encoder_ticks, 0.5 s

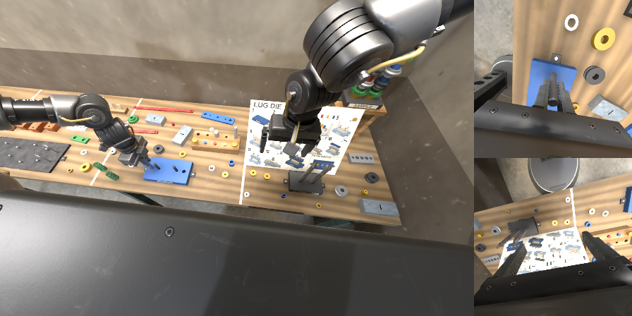R joints 121 11 -113 131 -58 13 -153, 372 -98 298, 0 0 -100, 0 100 0, 110. L joints 88 64 -120 115 -61 -14 47, 383 429 86, 0 0 -100, 100 -1 0, 16. Torso joints 873. Base. Camera 111 5 700, 48 6 -88, 12 -99 0
3428,2177,766,3540,1385,2199,311,110,3049,2779,680,3354,1358,1892,2579,16,873,0,0,2048

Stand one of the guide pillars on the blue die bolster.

3430,2176,767,3537,1385,2203,310,110,3045,2782,681,3354,1361,1892,2576,0,871,0,0,2048
